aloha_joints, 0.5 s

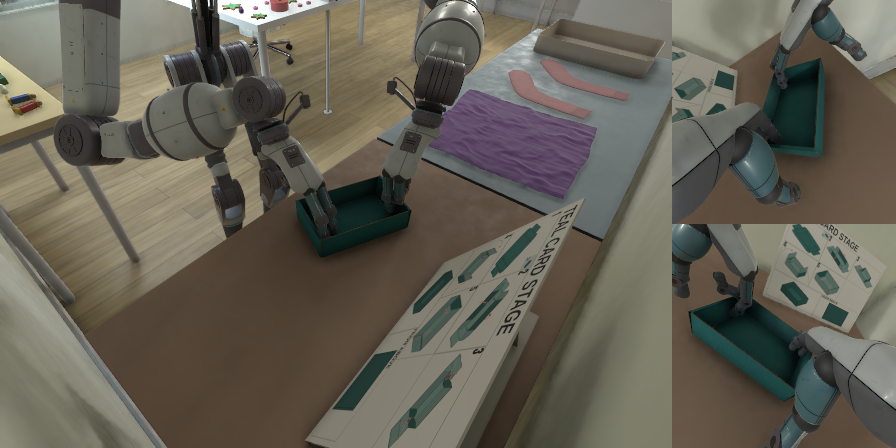R joints 38 27 -37 119 10 -87 46, 604 -76 31, -4 5 -100, 100 -2 -4, 119, tips 21 -32 141, 30 148 141, 3 148 142. L joints 81 45 -79 98 74 -57 -14, 682 124 41, -7 17 -98, -43 88 18, 49, tips 22 -11 153, 21 -102 154, 8 -57 97. Torso joints 495. Base. Camera 1136 -378 596, -57 41 -71, 57 82 2
[1.419, 0.783, -1.374, 1.710, 1.284, -0.995, -0.245, 0.41, 0.022, -0.011, 0.153, 0.021, -0.102, 0.154, 0.008, -0.057, 0.097, 0.655, 0.468, -0.650, 2.083, 0.178, -1.522, 0.808, 1.00, 0.021, -0.032, 0.141, 0.030, 0.148, 0.141, 0.003, 0.148, 0.142, 0.495, 0.000, 0.000, 0.000]

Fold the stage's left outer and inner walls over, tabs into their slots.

[1.427, 0.767, -1.382, 1.689, 1.290, -1.024, -0.248, 0.39, 0.021, -0.010, 0.153, 0.021, -0.099, 0.154, 0.008, -0.056, 0.096, 0.649, 0.463, -0.646, 2.079, 0.170, -1.525, 0.822, 1.00, 0.022, -0.032, 0.140, 0.030, 0.148, 0.142, 0.003, 0.148, 0.142, 0.496, 0.000, 0.000, 0.000]
